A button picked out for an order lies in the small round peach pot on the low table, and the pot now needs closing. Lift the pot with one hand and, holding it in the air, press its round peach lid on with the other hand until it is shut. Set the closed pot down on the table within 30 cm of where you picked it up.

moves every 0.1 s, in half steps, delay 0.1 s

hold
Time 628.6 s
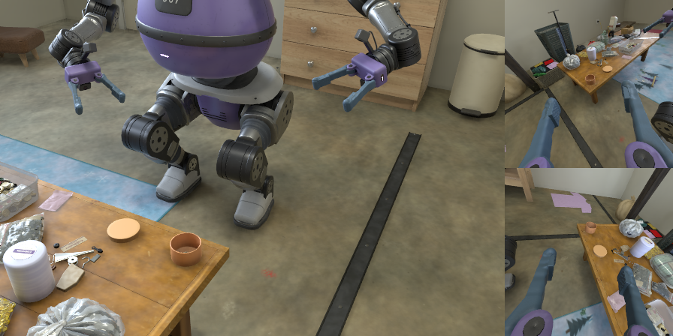C533 R407629527556546431422501437100e379603645 L545605495418538457451493587100e583572598

R500506500 L500504500
R500516500e500516500 L500516500e500516500
R500524500e500528500 L500524500e500526500
R500520500e500524500 L500520500e500524500
hold
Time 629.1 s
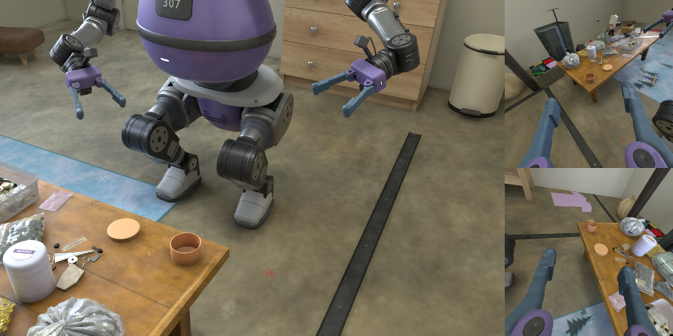C533 R407633527556546431422501437100e379607645 L545609495418538457451493587100e583577598

hold
hold
hold
L486506492501500498500
L468514481501498496500
L446522468501496494500
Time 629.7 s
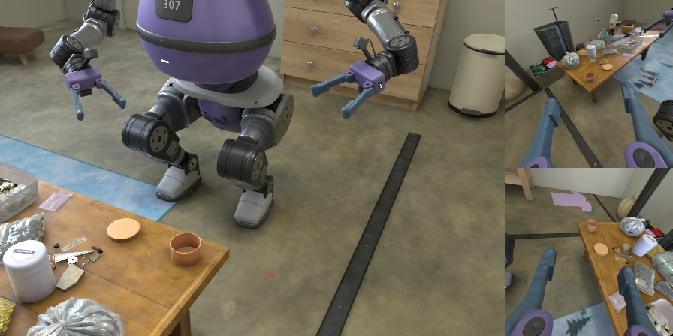C533 R407633527556546431422501437100e379607645 L543610494419539457451494587100e583577597

L428528459504496493500
L419532454504496491500
L417534454503496490500
L415536451503496490500
L417540452504496491500
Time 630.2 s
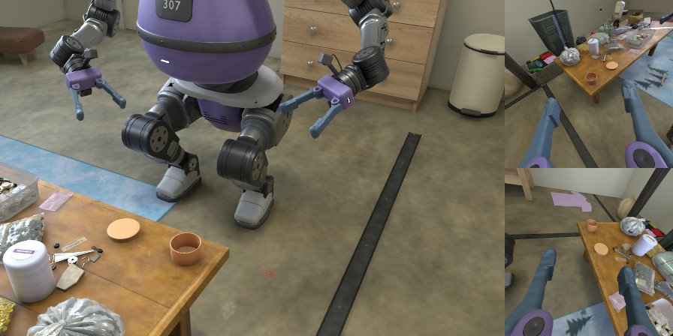C533 R407633527556546431422501437100e379607645 L522618482423546455447495585100e585581582

L419544454504494491500
L421548455504494491500
L425554456503496490500
L429560457503496490500
L430566459504496491500
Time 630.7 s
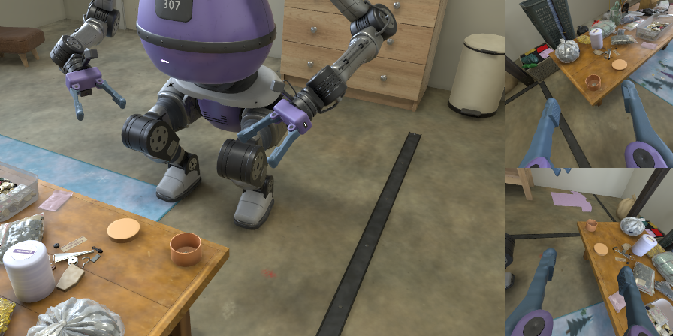C533 R407633527556546431422501437100e379607645 L500632470429553454444497583100e578590561

L433572462504494491500
L437576463504494491500
L441578466504496491500
L444578469504496491500
L449574472503496490500
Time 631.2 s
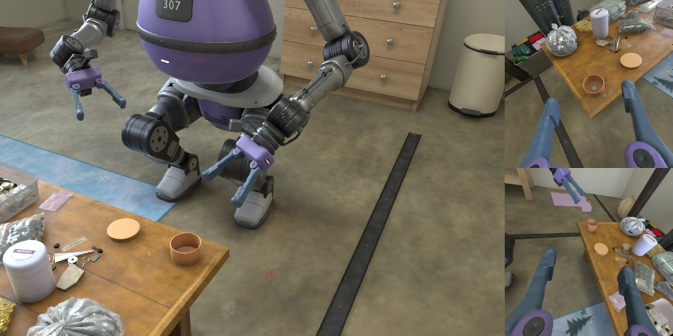C533 R407633527556546431422501437100e379607645 L482652459436561453440498580100e558603551

L462556480502496492500
L477536486
L489518493
hold
hold
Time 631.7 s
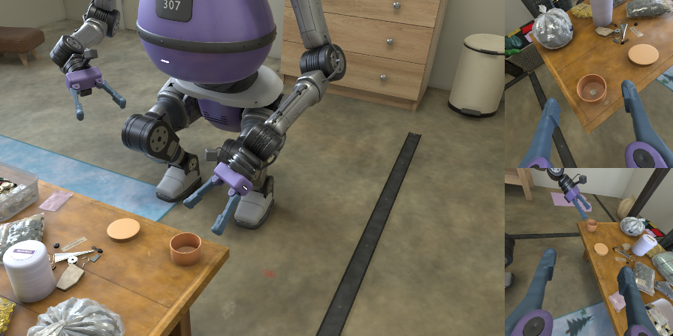C533 R407633527556546431422501437100e379607645 L475663455439564453439500579100e548606547

hold
L491512494
L483526487
L472540480
L469550477501500498500
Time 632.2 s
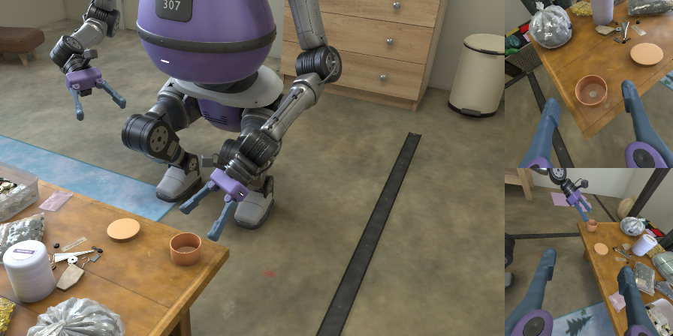C533 R407633527556546431422501437100e379607645 L471668453439564453439500579100e543607544

L474546481
L485536488
L492528492500500500500
L493522494
L495512497
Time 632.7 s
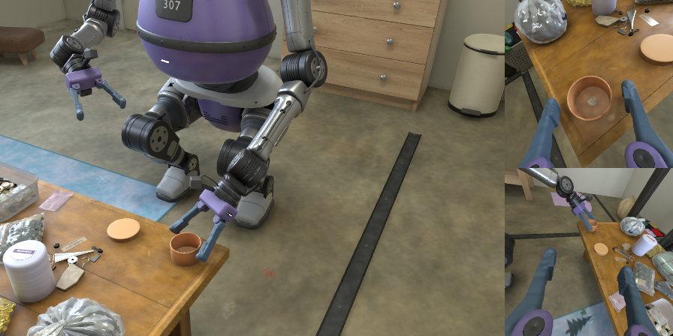C533 R407633527556546431422501437100e379607645 L467678449439564453439500579100e534607538

hold
hold
L502500501
Le507498496
hold
L500500500500500500460
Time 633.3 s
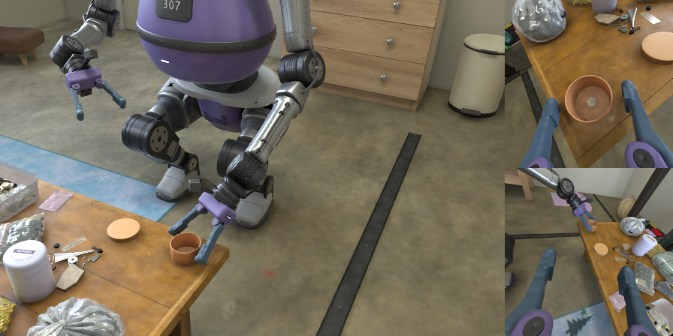C533 R407633527556546431422501437100e379608645 L467678449440564453439500579100e535606537

L498500501500500500460
L500500500500500500460
L500500500500500500460
L500500500500500500490
L500500500500500500490
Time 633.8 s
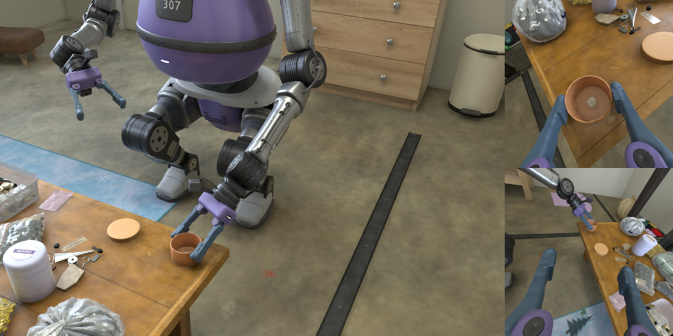C533 R407633527556546431422501437100e379608645 L466678449440564453439500579068e535606537

L500500500500500500490
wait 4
L500484500500504500500
L499462502500510500500
L498434501500516500500
L498414501500520500500
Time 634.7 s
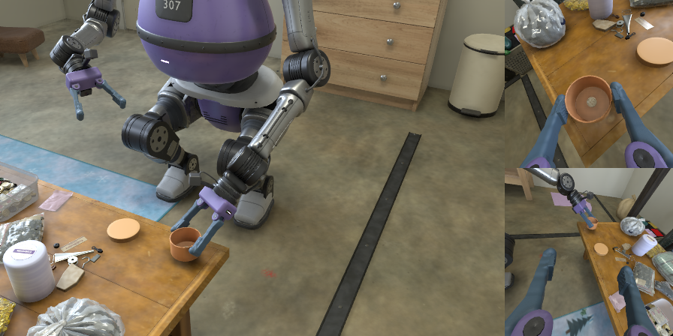C533 R407633527556546431422501437100e379608645 L466670449437564457444500583067e539605537

L499406502502522501500
L499408502502522501500
L498428501499518502500e533478477
L499452502499512502500
L500476500
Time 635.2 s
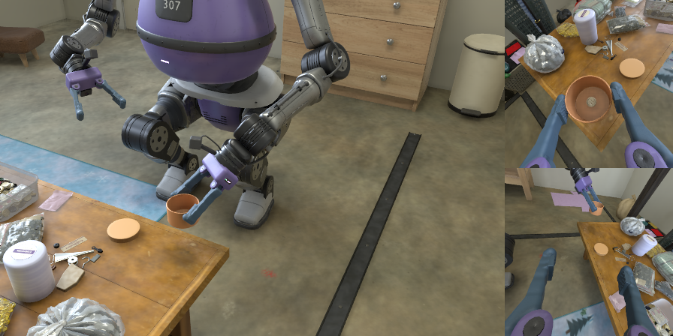C533 R407633527556546431422501437100e379608645 L466649450430564469459500591067e549600533

L499492498500502500500
hold
hold
L490494516500502500500
L475486533500506500500
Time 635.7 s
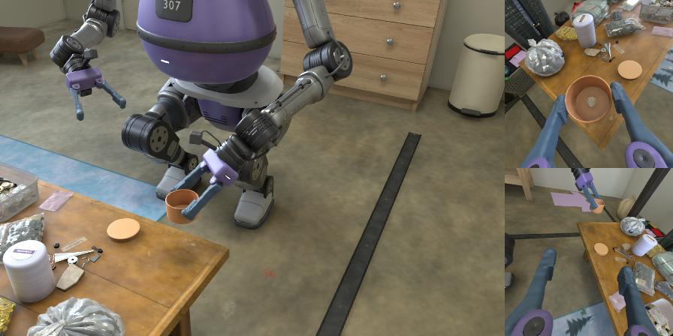C533 R407633527556546431422501437100e379608645 L465648451430564470460500592067e549600533

L460478552500508500500
L446470567500512500500
R505498497495502497500 L439466577500514500500
R510498494489506493500 L436464581500514500500
R517496492484510490500 L438464581500514500500
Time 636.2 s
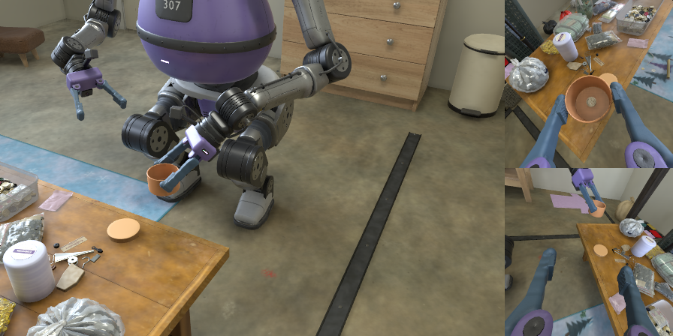C533 R408633526556542429421500438100e381608646 L451639469427565477470501595067e549602537

R521494489478514488500 L436464581502514501500
R522492485475516485500 L436464581501514502500e479510509
R523492483475516483500 L436466581499514502500e478510507
R521494483475516483500 L439466577500514500500
R522494479475516485500 L444468572500512500500
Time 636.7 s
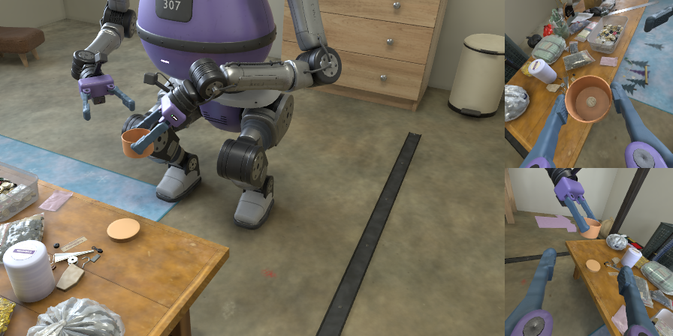C533 R414631522549517415413500450100e396610648 L433630491425564487483500599067e542606541

R531494460480514489500 L457474555500510500500e464516520
R540494442489508495500 L472484536500508500500e464516526
R543496429494504498500e512512437 L485492517e479510517
R540498424e475510429
R531500436e464506439
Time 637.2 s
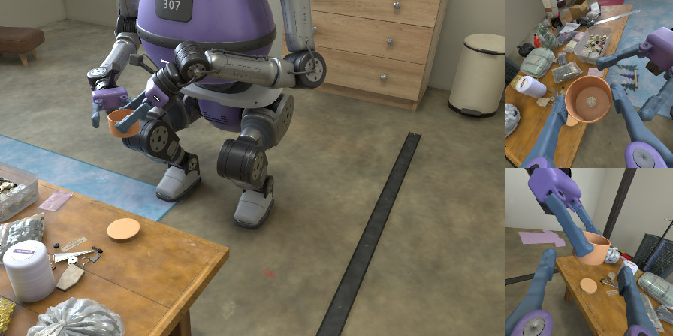C533 R425630506543505410410500457100e404613635 L426626500424564491488501599067e535609545

R523502452e471504451
R517502465e483502463
R513500472e487500472 L500500500
R508500486
hold
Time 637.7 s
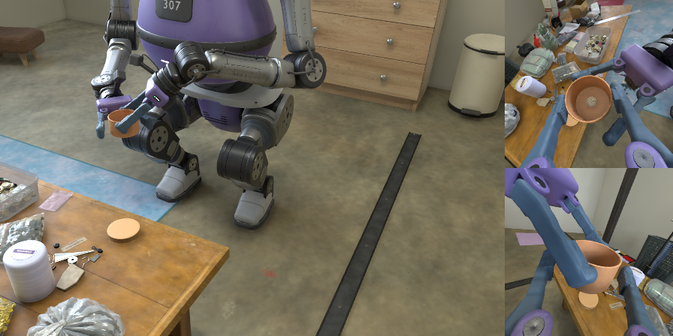C533 R429630497543505410410500457100e399614625 L426626500424564491488500599067e535609545

hold
hold
R500500500500500500460
R500500500500500500460
R500500500500500500460
R500500500500500500460
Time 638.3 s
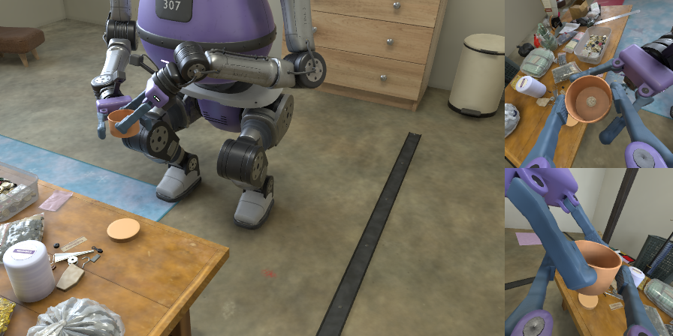C533 R429630497543505410410500457071e399614625 L426626500424564491488500599067e535609545

R500500500500498500490
R500500500500498500490
R500500500500500500490
hold
hold
hold
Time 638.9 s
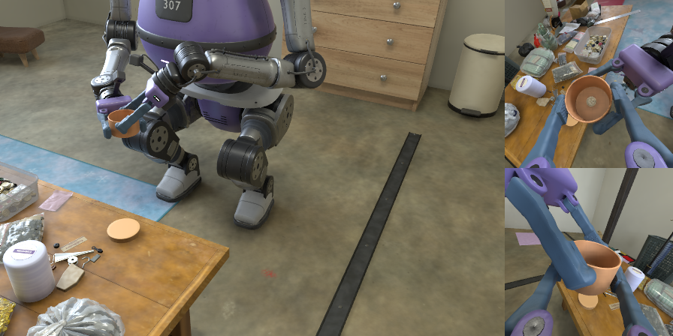C533 R429630497543505410410500457067e399614625 L426626500424564491488500599067e535609545

hold
L500500500500500500526
hold
hold
hold
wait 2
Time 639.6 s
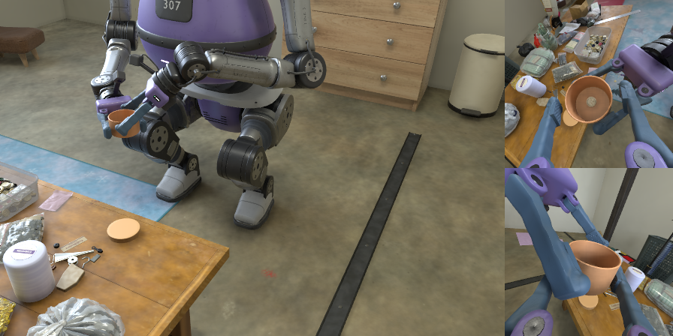C533 R429630497543505410410500456067e399614625 L426626500424564491488500599094e535609545

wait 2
L516490502500498500500
L535484501500496500500
L555490487500494500500
L561506470502492501500
L538536450500490500500
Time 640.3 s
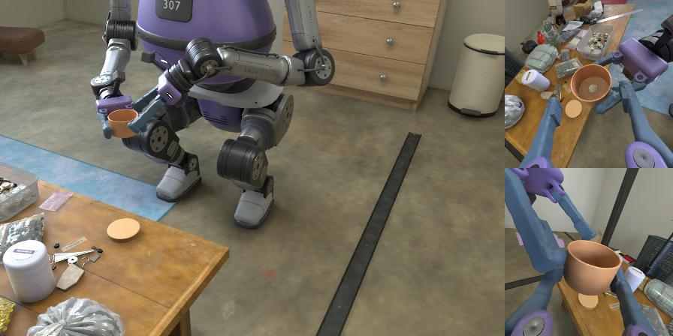C533 R429630497543505410410500456067e399614625 L437624497424564488484500599094e544607547

L511566435500490500500
L498582429500488500500e479502484
L495600422495486497500
L494620420489482493500
R502498501501500498500 L499498502500500500500
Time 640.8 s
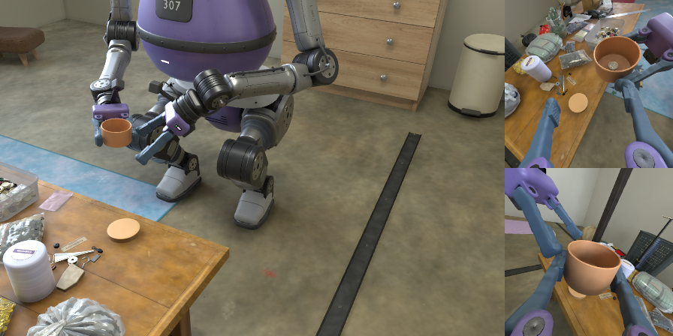C533 R423637494534512407407490465067e400614624 L438638485421561491482491598100e542607542

R506488502499498496500 L499478512497500497510
hold
hold
hold
R494496507499498498500 L500500500494496499494
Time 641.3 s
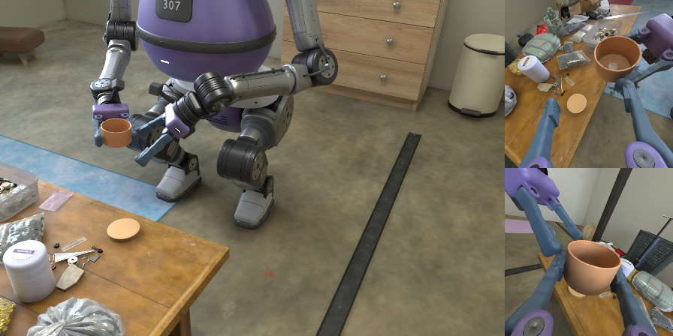C533 R424635495535511407407491464067e400614624 L438636487422562491482491598100e542607543

R486494513498494493500 L502502499
R480490522498492491500 L506512493498496499500
R475488526499492489500 L510528486499496498500
R478490523499492489500 L514548477497494497500
R485492517498494491500 L513564466495490497500
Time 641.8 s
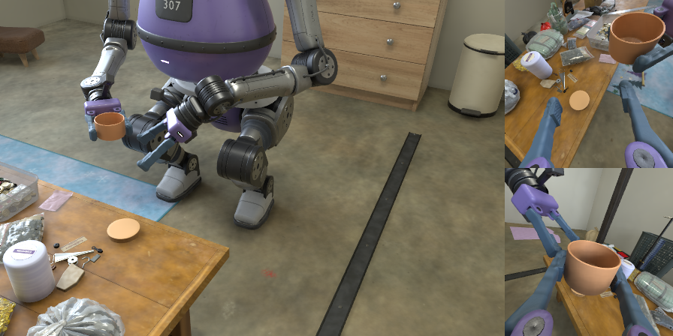C533 R418633500542506410409499458067e396613629 L440642483423562487479494598094e542607544

L504576462493488496500
L494580459493488496500e467506493
R500500500 L487576462493488496500e461506490
L484568467493488496500
L486552476495492497500
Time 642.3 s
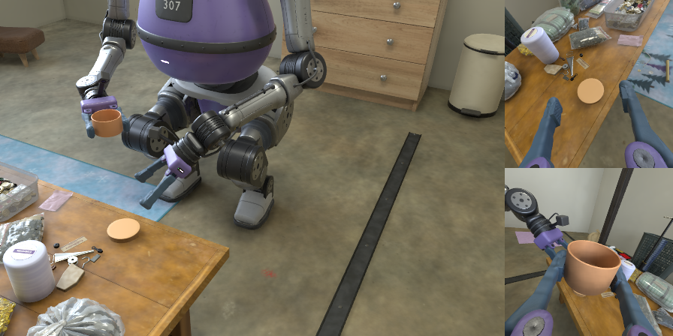C533 R417632501543505410410500457067e396613630 L438663473427564475468501595094e533609543

L489532485497494497500
L496514493
hold
hold
L500500500
L498502499
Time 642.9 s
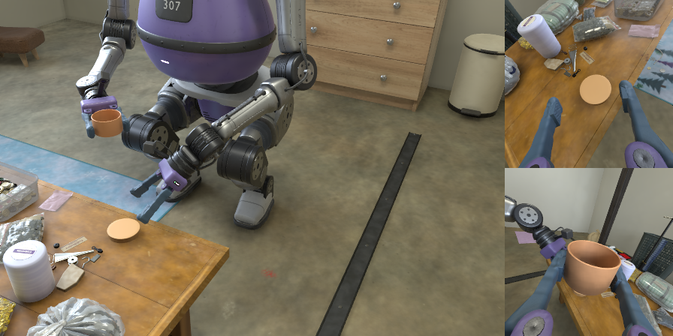C533 R417632501543505410410500457067e396613630 L437667471429564472466503594094e529609542

L488512499
L476524496502502501500
L466540495
L461548492502502501500
L467544493502502501500
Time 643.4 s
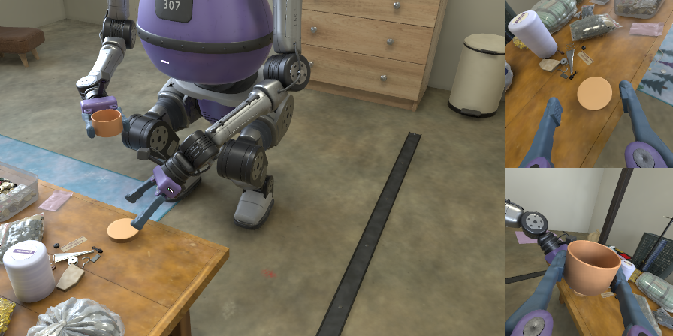C533 R418632501543505410410500457067e396613630 L431674470428564474467502594094e520608538

L477536494502502501500
L486530496
L492522498
L496512499
L499504498
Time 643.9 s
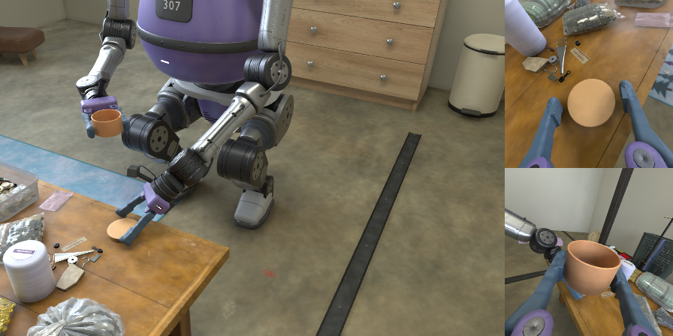C533 R418632501543505410410500457067e396613630 L426682469427564475468500595094e511606535

hold
hold
L500500500502500501460
L500500500502500501460
L500500500500500500460
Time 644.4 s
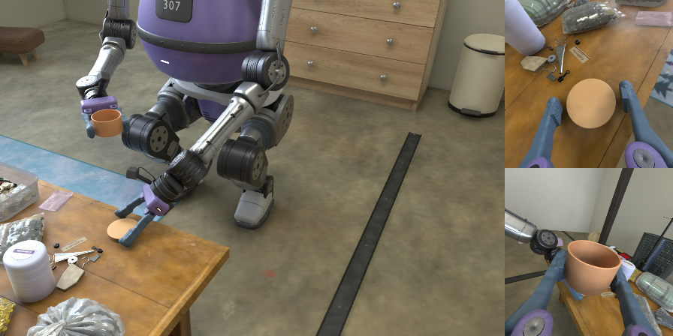C533 R418632501543505410410500457067e396613630 L426682469427564476468500595089e511606535

L499500502500500500460
L499500502500500500490
L500500500500500500490
L500500500500500500490
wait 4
L500484500500504500500
L500462500500508500500
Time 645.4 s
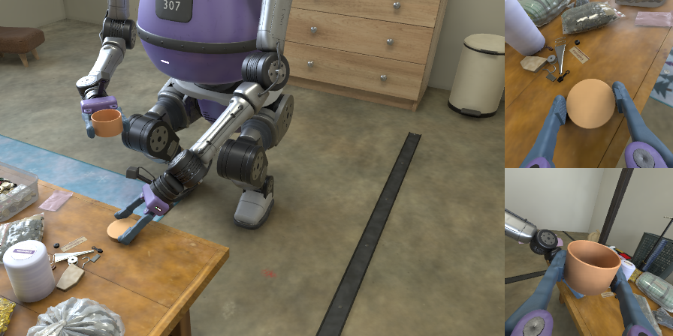C533 R418632501543505410410500457067e396613630 L426682469427564476468500595075e512606535

L500434500500512500500
L499414502500518500500e550494484
L501406502500520500500e547490477
L499408504500520500500e537488477
L499428504500514500500e523490481
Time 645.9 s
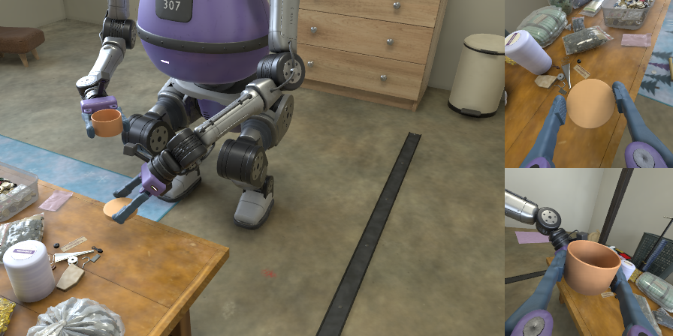C533 R418632501543505410410500457067e396613630 L426661469425565486482500598075e523605531

L500452500501510502500
L500478500
L498492499500502500500
hold
hold
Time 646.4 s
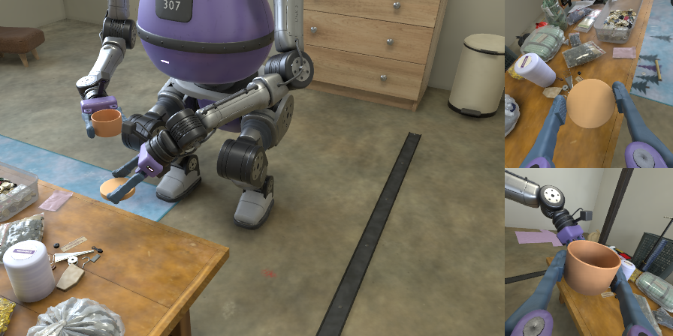C533 R418632501543505410410500457067e396613630 L426652470424564491488500599075e525604529

L504486507
L511466515
L521444524
L524426533
L527416538
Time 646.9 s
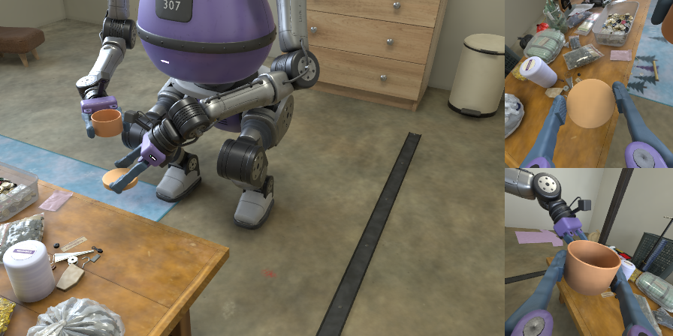C533 R418632501543505410410500457067e396613629 L429643474424565490488500599075e533604531

L527412540
L521412547e543492503
L509416552
L480436561
L451458568e458522526
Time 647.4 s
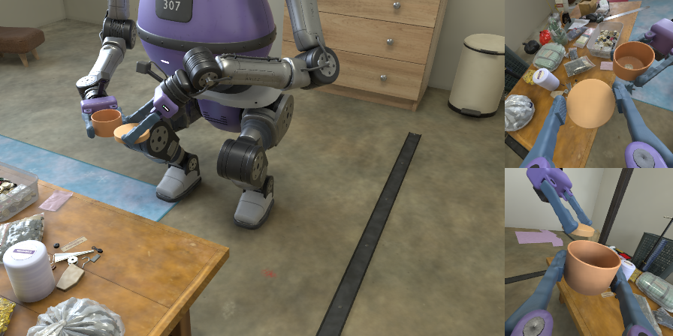C533 R418632501543505410410500457067e396613630 L434620486424564490488500599075e541603533

L433480567e420538554
L426498562e402542574
L436510549e416530571
L454514536e439518559
L474520520e467510541
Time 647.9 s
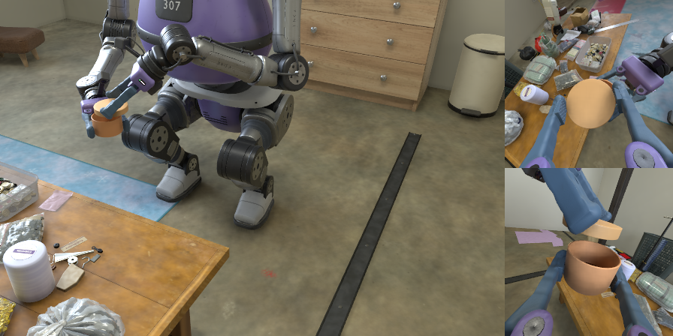C533 R418632501543505410410500457067e396613629 L416617503424564491488500599075e520612550

L489522510e484506529
L498514501e494502515
hold
hold
hold
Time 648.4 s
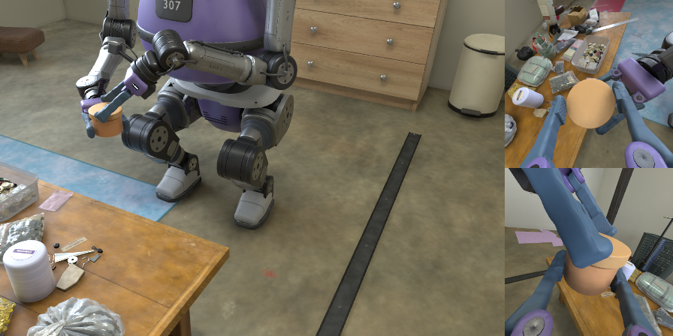C533 R417632501543505410410500457067e396613630 L414621504424564491488500599075e517612553

L500502500
L500504500
L500508500
L500508500
L500508500
L502508501
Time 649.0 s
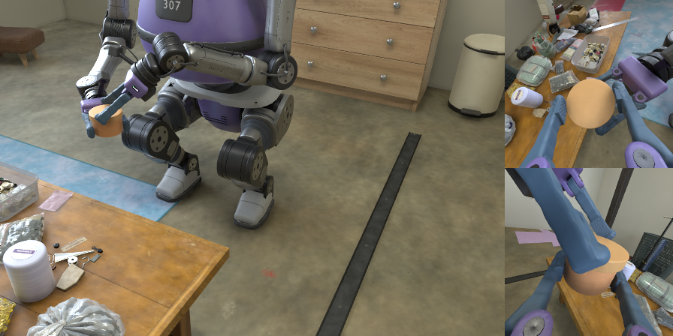C533 R418632501543505410410500457067e396613629 L414623504424564491488500599075e518612554

L502506501
hold
hold
L500510500
L500518500
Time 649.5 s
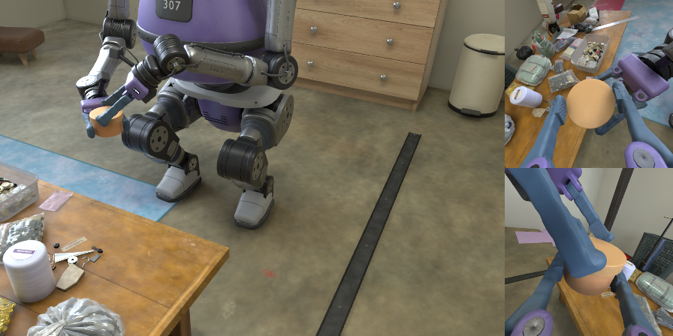C533 R417633501543505410410500457067e396613630 L414624505424564491488500599075e518612554

L500522500
L500524500
L502528499
R502488499 L502530499
L502528499
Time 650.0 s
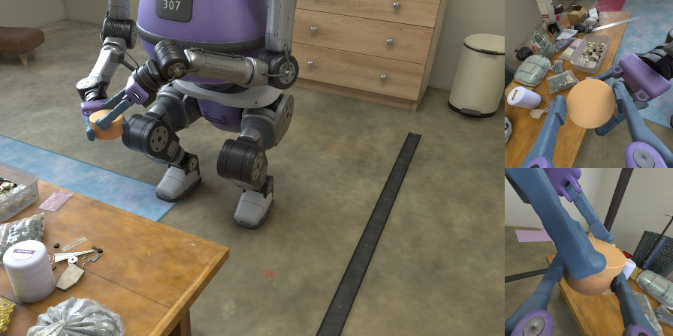C533 R417635502543506410410500457067e396613629 L414626505423563491488500599075e519613555

L502526499
L504522499
L504518499
L502508501
L502498501
L502492501
